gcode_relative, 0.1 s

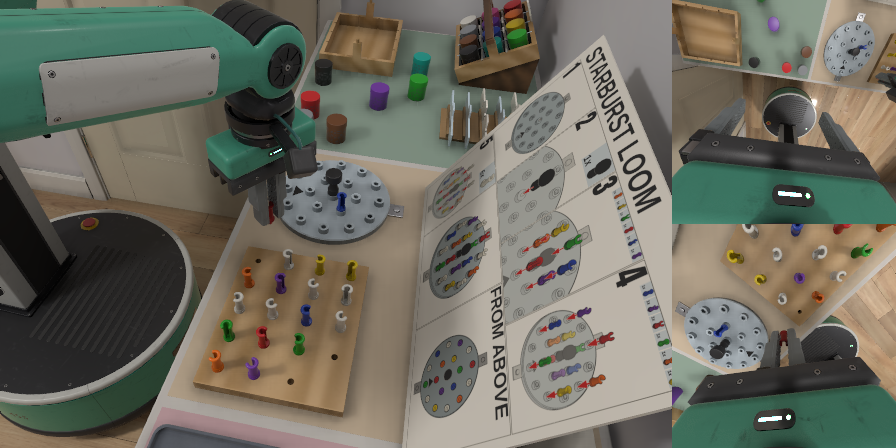R 602 -164 876, 0 0 -100, -61 -80 0, 11. L 551 154 1120, 0 0 -100, 0 -100 0, 110. Camera 756 -556 1302, -12 67 -73, 98 22 4

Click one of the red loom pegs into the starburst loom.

T1 G91 G1 X6.0 Y26.6 Z-2.6 A0.0 B0.0 C12.6 S0.0
T2 G91 G1 X0.3 Y0.7 Z-0.3
